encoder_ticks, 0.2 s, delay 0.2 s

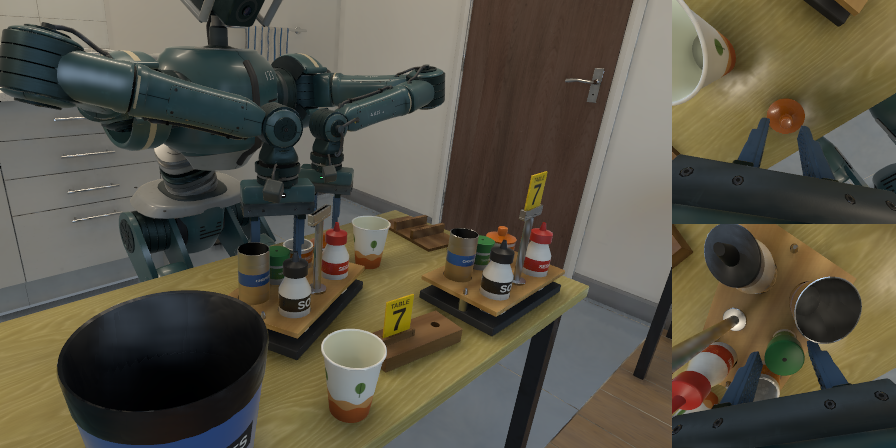R joints 111 41 -114 115 -80 75 -80, 408 -159 818, 1 -1 -100, -52 -85 0, 56. L joints 98 29 -104 130 88 -77 45, 294 71 778, 0 0 -100, -83 -57 0, 36. Torso joints 244. Base. Camera 941 -614 1155, -62 69 -37, 73 68 5
3311,2518,753,3352,1135,2907,1141,56,3159,2380,859,3532,3050,1167,2560,36,244,0,0,2048

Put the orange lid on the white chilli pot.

3332,2523,771,3350,1161,2933,1133,56,3152,2376,853,3531,3039,1171,2566,36,244,0,0,2048
